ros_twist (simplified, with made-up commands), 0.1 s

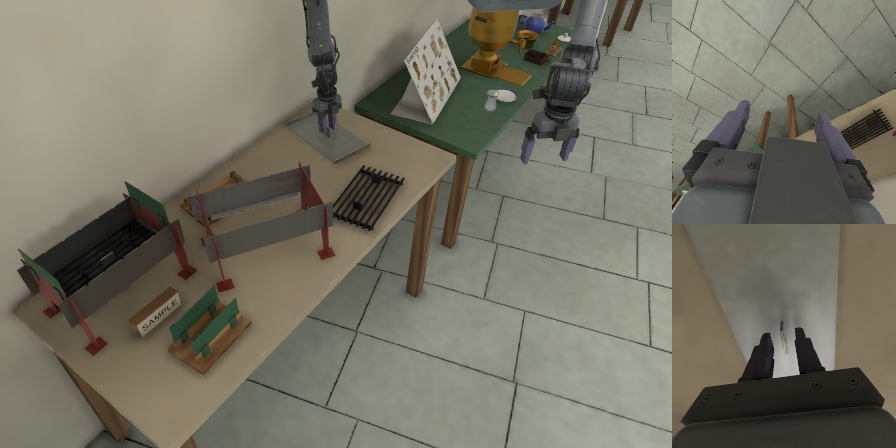R -49 -549 801, 0 0 -100, -53 85 0, 32. L 533 -46 1071, 0 0 -100, 0 -100 0, 94. Base. Camera 1578 -702 1937, -70 8 -71, 12 99 -1

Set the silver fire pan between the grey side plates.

right_twist: {linear: {x: 0.005, y: 0.002, z: -0.037}, angular: {x: 0.01, y: 0.08, z: 0.00}}
right_gripper: {position: 0.000}
left_twist: {linear: {x: 0.000, y: 0.000, z: 0.000}, angular: {x: 0.00, y: 0.00, z: 0.00}}
left_gripper: {position: 0.094}
cmd_vel: {linear: {x: 0.000, y: 0.000}, angular: {z: 0.00}}
